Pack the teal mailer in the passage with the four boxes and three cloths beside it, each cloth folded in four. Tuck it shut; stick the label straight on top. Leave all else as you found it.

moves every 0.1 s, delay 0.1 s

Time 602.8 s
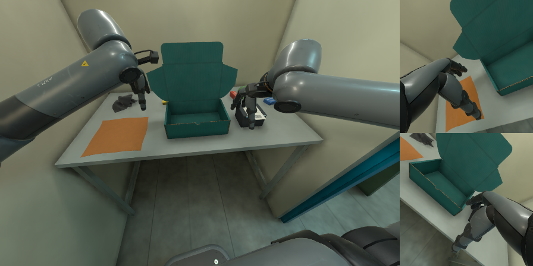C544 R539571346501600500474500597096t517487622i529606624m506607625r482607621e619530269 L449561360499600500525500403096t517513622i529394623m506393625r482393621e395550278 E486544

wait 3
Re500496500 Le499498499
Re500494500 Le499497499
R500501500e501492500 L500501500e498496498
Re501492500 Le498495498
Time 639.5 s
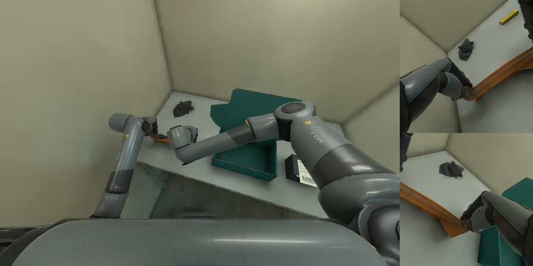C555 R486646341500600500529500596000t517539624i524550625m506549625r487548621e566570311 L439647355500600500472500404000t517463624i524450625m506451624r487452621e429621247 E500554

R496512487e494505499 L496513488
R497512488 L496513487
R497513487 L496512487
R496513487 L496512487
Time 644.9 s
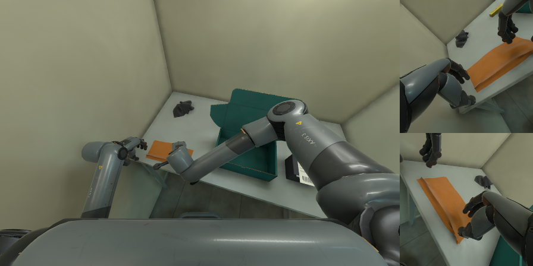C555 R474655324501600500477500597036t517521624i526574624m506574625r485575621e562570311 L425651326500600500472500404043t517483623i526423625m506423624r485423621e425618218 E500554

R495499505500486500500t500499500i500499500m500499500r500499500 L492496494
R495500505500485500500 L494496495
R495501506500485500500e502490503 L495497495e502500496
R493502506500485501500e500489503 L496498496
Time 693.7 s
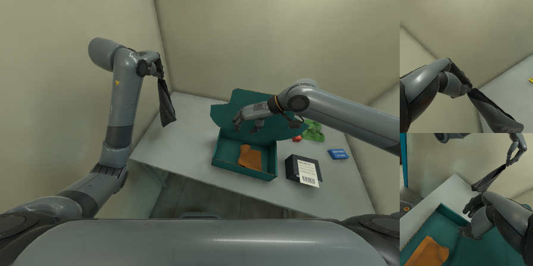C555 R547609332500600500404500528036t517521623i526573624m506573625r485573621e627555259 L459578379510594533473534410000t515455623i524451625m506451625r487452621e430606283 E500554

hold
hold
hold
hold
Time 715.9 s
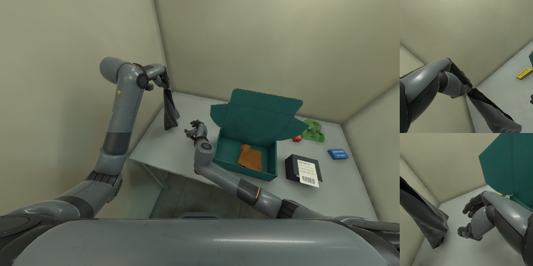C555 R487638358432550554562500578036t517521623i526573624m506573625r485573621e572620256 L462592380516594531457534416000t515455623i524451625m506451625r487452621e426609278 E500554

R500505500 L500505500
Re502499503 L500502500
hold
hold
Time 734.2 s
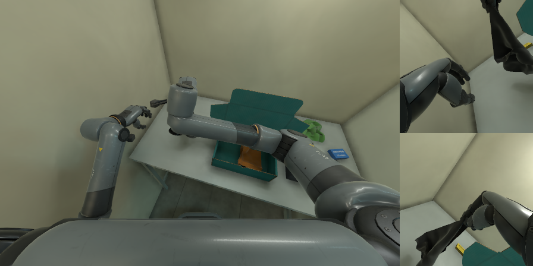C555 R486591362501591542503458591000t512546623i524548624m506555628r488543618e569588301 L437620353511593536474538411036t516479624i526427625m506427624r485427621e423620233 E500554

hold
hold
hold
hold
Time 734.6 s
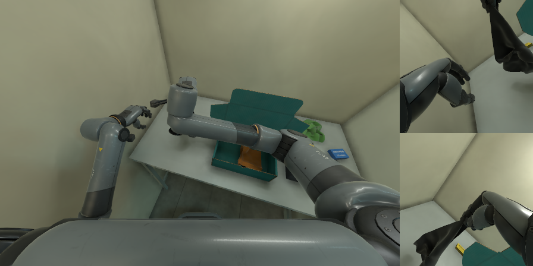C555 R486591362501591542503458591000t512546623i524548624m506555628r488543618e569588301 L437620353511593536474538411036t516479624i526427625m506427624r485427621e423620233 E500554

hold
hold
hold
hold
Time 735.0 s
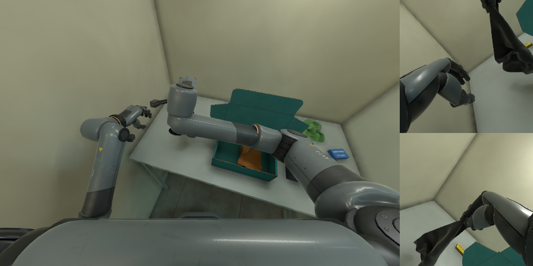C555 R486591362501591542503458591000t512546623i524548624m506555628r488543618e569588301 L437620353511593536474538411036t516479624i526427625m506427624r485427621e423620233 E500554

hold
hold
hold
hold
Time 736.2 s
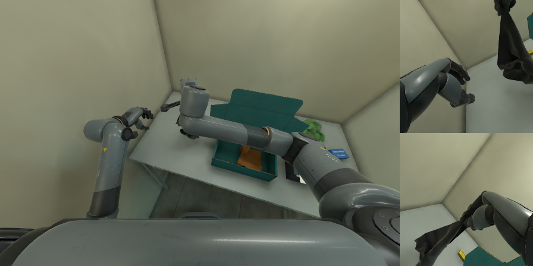C555 R487593363494591541486458590000t512546622i524548624m506555628r488543618e576589299 L440622352521593531489533406036t516479624i526427625m506427624r485427621e428621234 E500554

R502504501500490500500 L504503499496494492500e494498496
R502503501500490500500 L504504498496495492500e498499497
R502504501500490501500 L504504498497495493500e505502498
R501504501500490501500 L504504499497494493500e502501498
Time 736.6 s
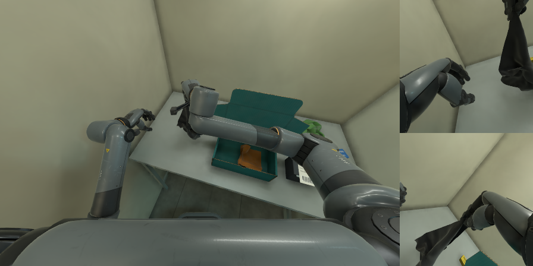C555 R487595363488591540472458586000t511546622i523547624m506555628r488543618e583588297 L442624351529591528501529404036t516479624i526427625m506427624r485427621e429621233 E500554

R502503501500490500500 L505503499496494492500e496499498
R502504500500490500500 L505503498496495492500e499499498
R501505500500490500500 L504504498496495492500e504501498
R501505501500491500500 L503504499497496492500e500500497
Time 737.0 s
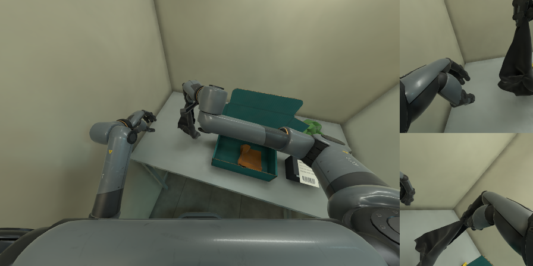C555 R488597363482591538460458581000t511546622i523547624m506555628r488543618e589586295 L444625351537589526512523403036t516479624i526427625m506427624r485427621e429621232 E500554

R502505501500493501500 L503504499498497491500e493498495
R501506500500493501500 L503505499499497490500e496498494
R501506500500493500500 L503506499499497490500
R501507501500493500500 L503506499499497491500
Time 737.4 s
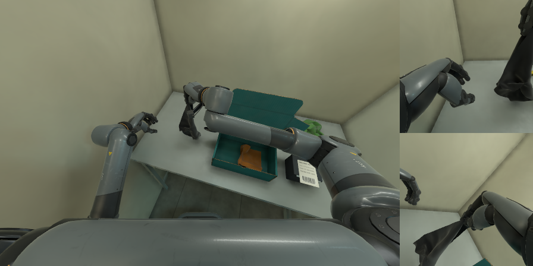C555 R488599363477591535451458576000t511546622i523547624m506555628r488543618e593585293 L446627350548584525520518404036t516479624i526427625m506427624r485427621e428621230 E500554

R501507501500494500500 L503506500499497491500
R501507500500493500500 L504505500500497490500e499499494
R500506500500493500500t510532483 L504505499499497490500e492498493
R500507500500493500500 L503506498499498491500e496498494
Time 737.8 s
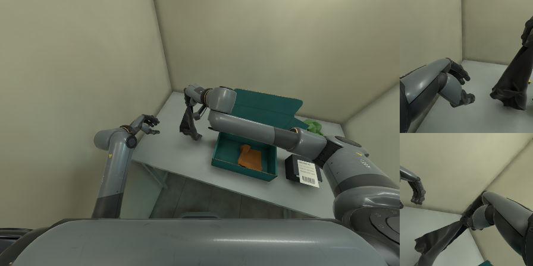C555 R488602363474591533443458571000t511546622i523546624m506555628r488543618e595584292 L448629350558577527527513405036t516479624i526427625m506427624r485427621e430621228 E500554

R500507500500493500500 L502506499499498491500e503500495
R501506501500493500500 L503506500499497490500e505501496
R502506501500493501500 L504506500499497490500e499499495
R501506500500493501500 L504506499499497491500e493497494
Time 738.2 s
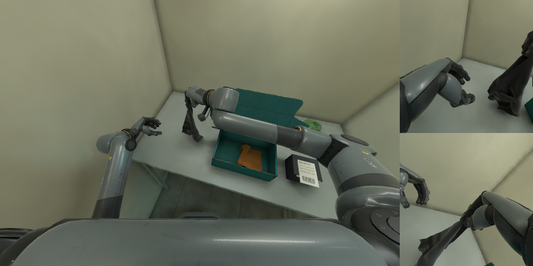C555 R488605364471591530436458565000t511546622i523546623m506555628r488543618e597582292 L450632350568568528532507406036t516479624i526427625m506427624r485427621e430621226 E500554

R500507500500494500500 L503505498499497491500
R500506500500494500500 L502505499499498490500
R501504501500494500500 L502505500499498491500
R501503501500496500500 L502504500500498495500
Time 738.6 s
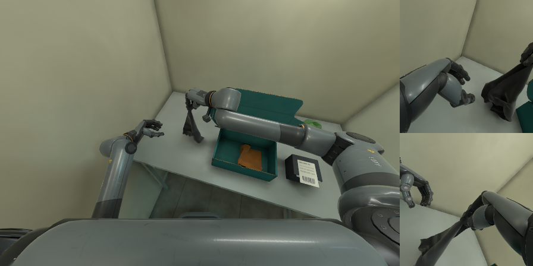C555 R488608364468591527431458559000t511546622i523546623m506555628r488543618e599579292 L451634350576558530536501407036t516479624i526427625m506427624r485427621e429620224 E500554

R501502500
L501500499
R500500499
hold
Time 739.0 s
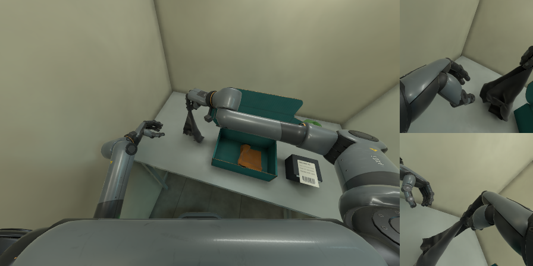C555 R489609364467591527429458557000t511546622i523546623m506555628r488543618e600578293 L452634350577556531537500407036t516479624i526427625m506427624r485427621e430621223 E500554

hold
hold
L500500500
hold
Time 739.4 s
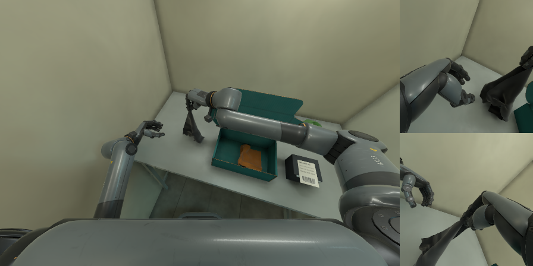C555 R489609364467591526429458557000t511546622i523546623m506555628r488543618e600578292 L452634350577556531537500407036t516479624i526427625m506427624r485427621e430621223 E500554

hold
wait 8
L503503501495499496500
L506506502490497492500t500501500e501502507
L508507503488496491500e501502508
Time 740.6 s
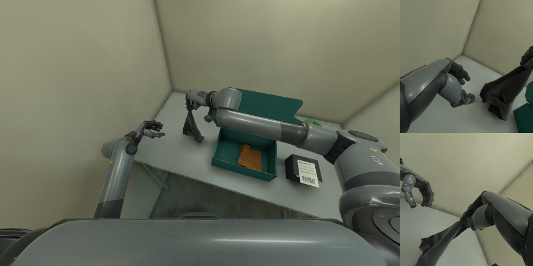C555 R489609364467591526429458557000t511546622i523546623m506555628r488543618e600578293 L452635350578555530538497407036t516479624i526427625m506427624r485427621e431621224 E500554

L508506503488496491500e497500508
L508506502488496491500e494499507
L507507502489496491500r500499500e498500508
L507507503489496491500e503502509
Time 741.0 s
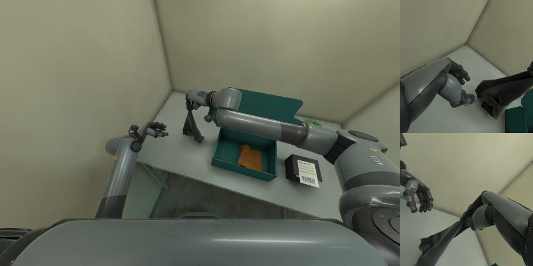C555 R489609364467591526429458557000t511546622i523546623m506555628r488543618e600578292 L456638351583549526542475412036t516480624i526427625m506427624r485427621e430621227 E500554

L508507503488496491500e499501509
L508507502488496492500e493499508
L507507502489496492500i500499500m500499500e496500508
R500500500500499500500 L507507502489496491500
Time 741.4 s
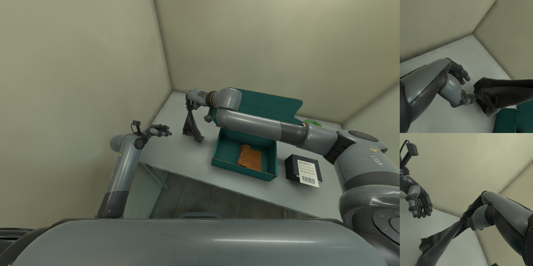C555 R489609363467591526429458557000t511546622i523546623m506555628r488543618e599578292 L459640352588541524542455421036t516480624i526427625m506427624r485426621e429621230 E500554

L507506502489496491500
L508506502488497491500
L508507502488497491500e498500509
L509507503488496491500e493498509
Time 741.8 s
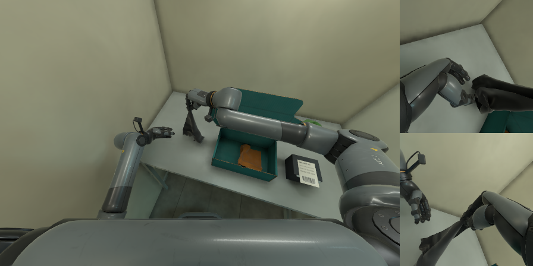C555 R489609364467591526429458557000t511546622i523546623m506555628r488543618e600577293 L463643353592533522539437433037t516480624i526426625m506426624r485426621e431622234 E500554

L510507503489496492500e497499508
L513507503494498495500
L517506504
L521506504e502500505
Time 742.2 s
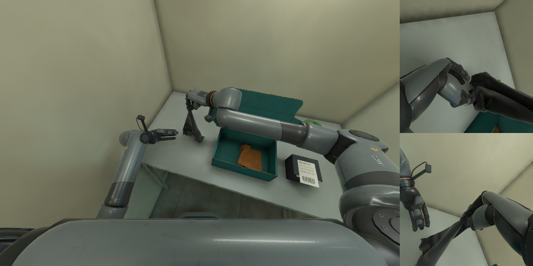C555 R489609364467591526429458557000t511546622i523546623m506555628r488543618e600577293 L467646354594526523534424445037t516480624i526426625m506426624r485426621e430622238 E500554

L522505505e496499506
L518505504e498500506
L515504504
L511503503
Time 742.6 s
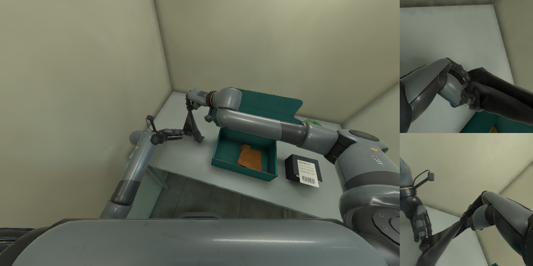C555 R489609364467591526429458557000t511546622i523546623m506555628r488543618e600577293 L476648356594526523534424444037t516480624i526426625m506426624r485426621e430622240 E500554

L508502501
L504501500499500500500
L501500500
hold
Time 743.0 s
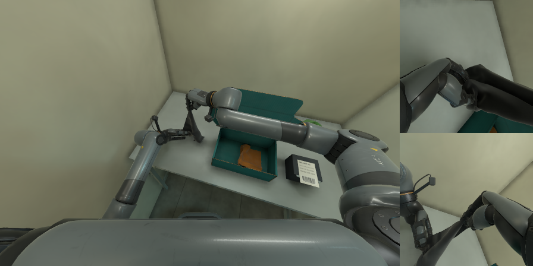C555 R489609364467591526429458557000t511546622i523546623m506555628r488543618e600577293 L479649357594526523534424445037t516480624i526426625m506426624r485426621e432622241 E500554

hold
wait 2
Lt500496500i500503500m500503500r500503500
Lt500494500i500505500m500505500r500505500
Lr500505500
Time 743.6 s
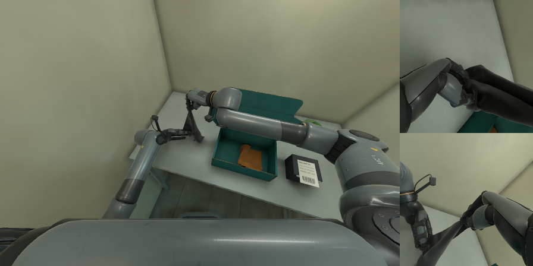C555 R489609364467591526429458557000t511546622i523546623m506555628r488543618e600577293 L479649357594526522534424445034t516478624i526427625m506427624r485427621e432622242 E500554

Lt500495500i500505500m500505500r500506500
Lt500495500i500505500m500505500r500506500
Li500505500m500505500r500506500
Lt500495500i499505500m500505500r501506500
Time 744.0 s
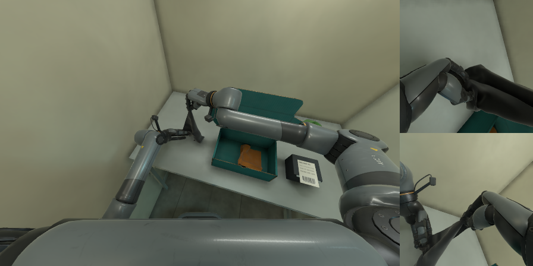C555 R489609364467591526429458557000t511546622i523546623m506555628r488543618e600577293 L479649357594526523534424445021t516472624i525434625m506434625r486435621e432622242 E500554

Lt500495500i499505500m500505500r501506500
Lt500495500i499505500m500505500r501506500
Lt500495500i499506500m500505500r501506500
Lt500495500i499506500m500505500r501506500
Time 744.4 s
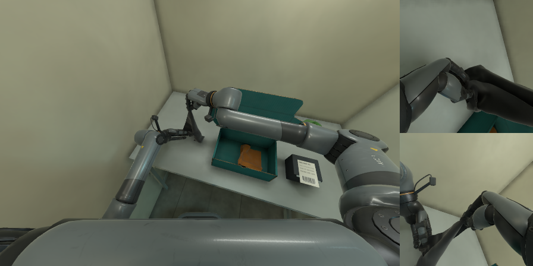C555 R489609364467591526429458557000t511546622i523546623m506555628r488543618e600577293 L479649357594526523534424445010t517466624i525440625m506440625r486442621e432622242 E500554

Lt500495500i499506500m500505500r501506500
Lt500494500i499506500m500505500r501506499
Lt500494500i499506500m500505500r501506499
Lt500494500i499507499m500505500
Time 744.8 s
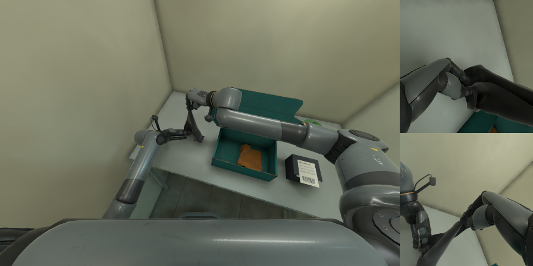C555 R489609364467591526429458557000t511546622i523546623m506555628r488543618e600577293 L479649357594526523534424445000t516461624i524446626m506446625r487449621e432622242 E500554

Lt501493499m500506500r500502500
Lt501494498m500502499
Lt502488496i499508497m500503498
Lt502482494i499511496m500505497
Lt503480493i499512495
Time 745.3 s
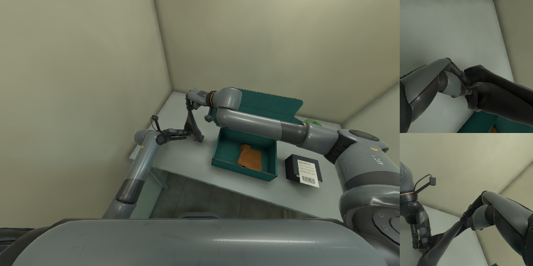C555 R489609364467591526429458557000t511546622i523546623m506555628r488543618e600577293 L479649357594526523534424445000t516461625i524448625m506448625r487452621e432622242 E500554

Lt503481494
hold
hold
hold
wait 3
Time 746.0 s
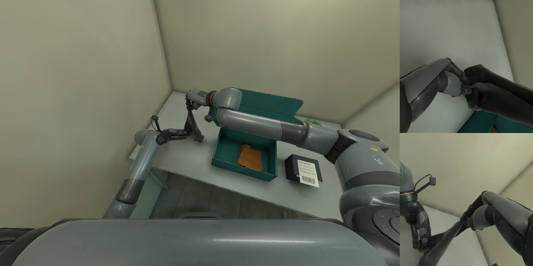C555 R489609364467591526429458557000t511546622i523546623m506555628r488543618e600577293 L479649357594526523534424445000t515459625i524447625m506448626r487452621e432622242 E500554

R500499499499503500500 L497495502504503504500
R500498499499506499500 L493489505507507509500
R500497499499506499500 L492486506508509511500
R500497500499506499500 L491487506508509511500
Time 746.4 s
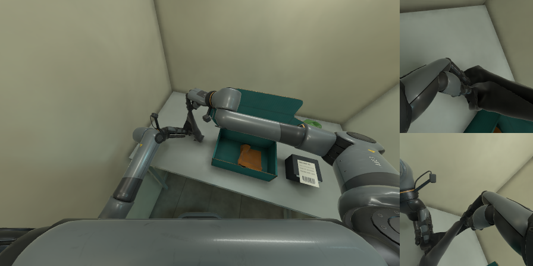C555 R489608363469591527432459561000t511546622i523546623m506555628r488543618e599579292 L477647358593533518537431438000t515459625i524447625m506448626r487452621e430622243 E500554

R501497500499507499500 L492488505508509511500
R502498500499507499500 L492487505508509511500
R502498500499507499500 L493487505508509510500
R501497500499507499500 L493487505508509510500
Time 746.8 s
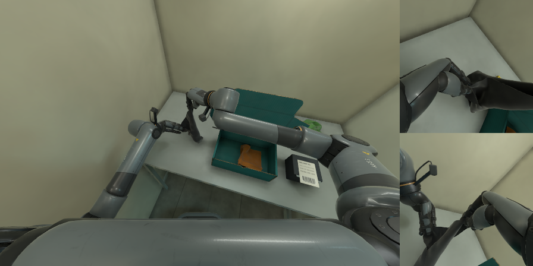C555 R490607364473592528438461568000t511546622i523546623m506555628r488543618e598582292 L474641360588546511538445425000t515459625i524448625m506448626r487452621e423619247 E500554

R501497499499507499500 L492487506508509511500
R501497499499506499500 L492487506508509511500
R501497500499506499500 L492487505508509511500i499512496
R501497500499507498500 L493487505508508511500
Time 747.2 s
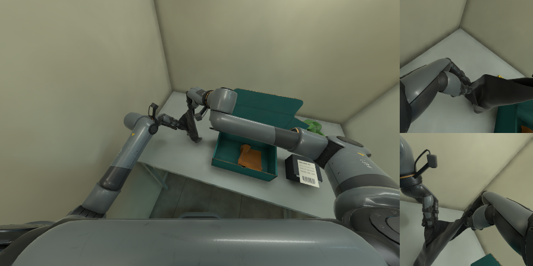C555 R490606363477593529445463574000t511546622i523546624m506555628r488543618e596583292 L470636363581559505534460415000t515459625i524448625m506448626r487452621e418616252 E500554

R501498500499507498500 L493488505507508510500
R500498500499507499500 L493488505507509510500
R500497500499507499500 L492488504508509510500
R501497499499506499500 L493488504508508510500
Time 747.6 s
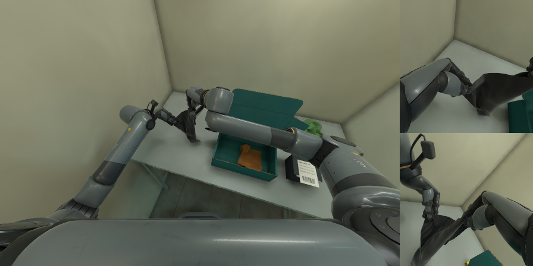C555 R491605364482594530452465580000t511546622i523547624m506555628r488543618e593585293 L467632365571570502528475407000t515459625i524449625m506448626r487452621e412613255 E500554

L496492503505505506500
R500500500500501500500 L499497501
hold
R500500500 L500500500500500500500
